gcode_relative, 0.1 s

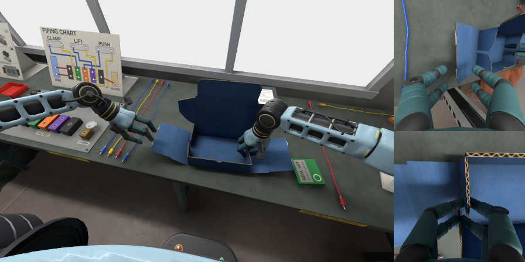R 487 -120 37, 5 5 -100, -7 100 5, 0, tips 18 4 123, 19 16 128, -19 7 126, -19 -7 125. L 432 268 109, 10 -54 -83, 2 -84 55, 43, tips 19 30 131, 19 -29 131, -19 -30 131, -19 30 131. Base. Head 11 52. Camera 127 16 578, 61 12 -78, 20 -98 0

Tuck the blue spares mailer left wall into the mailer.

T2 G91 G1 X-0.2 Y0.0 Z-0.9 A0.0 B0.0 C0.0 S43.2
